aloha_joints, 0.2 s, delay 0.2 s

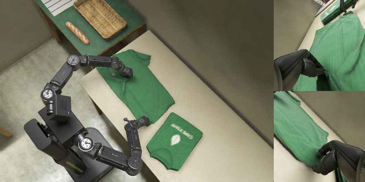R joints 80 66 -107 124 27 -57 82, 485 -244 43, 9 0 -100, 100 0 9, 28, tips 12 19 104, 18 60 105, 4 59 105, -11 60 102, -23 62 92. L joints 82 31 -97 69 102 -42 -24, 632 99 61, 0 -1 -100, -57 82 -1, 0, tips 11 -33 105, 14 -43 105, 2 -39 106, -10 -38 103, -23 -40 92. Torso joints 689. Base. Camera 118 -734 2030, 23 33 -92, 77 -64 -4
[1.425, 0.539, -1.688, 1.206, 1.778, -0.729, -0.423, 0.00, 0.011, -0.033, 0.105, 0.014, -0.043, 0.105, 0.002, -0.039, 0.106, -0.010, -0.038, 0.103, -0.023, -0.040, 0.092, 1.399, 1.160, -1.869, 2.162, 0.467, -0.994, 1.426, 0.35, 0.012, 0.019, 0.104, 0.018, 0.060, 0.105, 0.004, 0.059, 0.105, -0.011, 0.060, 0.102, -0.023, 0.062, 0.092, 0.689, 0.000, 0.000, 0.000]

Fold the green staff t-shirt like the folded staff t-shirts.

[1.425, 0.540, -1.688, 1.207, 1.777, -0.728, -0.422, 0.01, 0.015, -0.055, 0.096, 0.016, -0.030, 0.100, 0.004, -0.032, 0.103, -0.010, -0.039, 0.103, -0.023, -0.041, 0.092, 1.299, 1.156, -1.873, 2.158, 0.260, -0.974, 1.546, 0.35, 0.012, 0.019, 0.105, 0.018, 0.060, 0.106, 0.004, 0.059, 0.105, -0.011, 0.060, 0.102, -0.023, 0.062, 0.092, 0.689, 0.000, 0.000, 0.000]
